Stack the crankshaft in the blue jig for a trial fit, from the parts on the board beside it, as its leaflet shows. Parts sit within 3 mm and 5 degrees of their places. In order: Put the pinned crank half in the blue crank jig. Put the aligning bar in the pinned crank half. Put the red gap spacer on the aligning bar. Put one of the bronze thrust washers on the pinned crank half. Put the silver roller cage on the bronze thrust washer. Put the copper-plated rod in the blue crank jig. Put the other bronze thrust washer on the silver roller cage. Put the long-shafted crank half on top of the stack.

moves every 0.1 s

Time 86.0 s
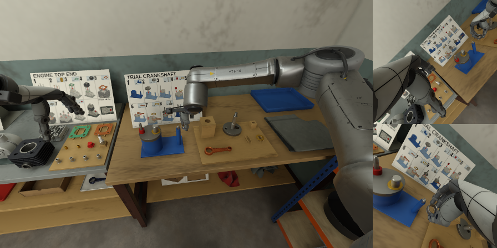C542 R496619381499600499487500599024t515529634i526570635m506569635r489547560e585541339 L410578338500600500484500401104t509510633i525388635m506387635r489387631e346548248

R450487501t501515496
R450488502t501515496
R451489502t501515496
R452489502t501515496
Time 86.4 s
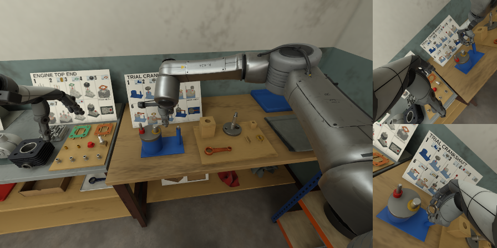C542 R474614382499600499487501599024t515529634i526570635m506569635r489547560e565540343 L410578338500600500484500401104t509510633i525388635m506387635r489387631e346548248

R462495501t501515496
R476503500t500515496
R490506499t500515496
R498503499t500515496
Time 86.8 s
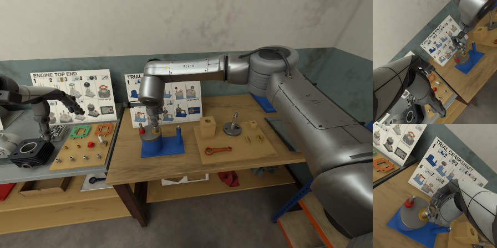C542 R465615383499600500487500599024t515529634i526570635m506569635r489547560e553542344 L410578338500600500484500401104t509510633i525388635m506387635r489387631e346548248

R501500499500500501500t500515496m500495498
Rt500515496
Rt500515496
Rt500515496
